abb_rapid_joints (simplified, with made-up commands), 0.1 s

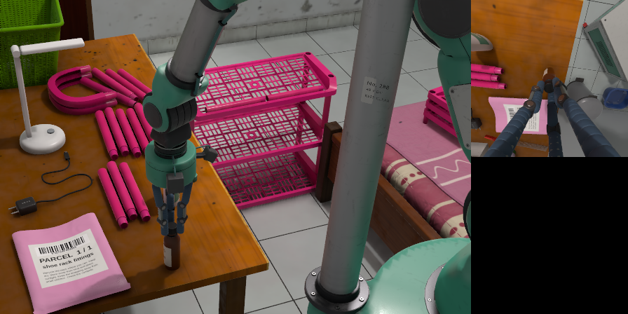R joints -70 31 42 83 0 24 -116, 265 628 120, 0 0 -100, 10 -100 0, 22. Torso joints 168. Camera -724 90 1131, 75 30 -59, 40 -91 4
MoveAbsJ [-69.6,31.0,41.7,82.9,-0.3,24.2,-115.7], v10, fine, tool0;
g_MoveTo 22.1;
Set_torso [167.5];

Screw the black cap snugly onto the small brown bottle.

MoveAbsJ [-69.4,31.8,41.8,82.5,0.3,24.1,-91.1], v50, fine, tool0;
g_MoveTo 11.7;
